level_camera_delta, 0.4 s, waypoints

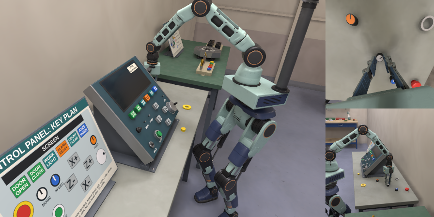R -18 643 1429, 1 100 1, -100 1 -8, 26. Base. Camera 1480, 4 47 88, 100 -9 0

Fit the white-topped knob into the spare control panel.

R516373454500506501492 B500500500
